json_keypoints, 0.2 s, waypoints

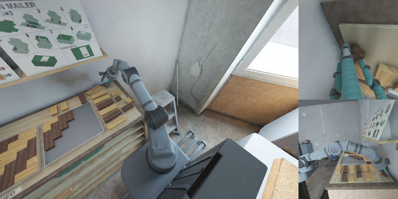R 860 -14 44, 54 37 -75, -62 -43 -66, 55. Base. Camera 2 120 659, 52 -41 -75, -62 -79 0
{"arm": {"points": [794.3, -58.8, 134.5, 882.9, 1.7, 69.0, 836.5, -30.3, 19.6]}, "base": [0.0, 0.0, 0.000]}

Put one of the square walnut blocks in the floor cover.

{"arm": {"points": [794.3, -58.5, 134.5, 881.4, 1.0, 67.3, 837.9, -28.9, 21.1]}}
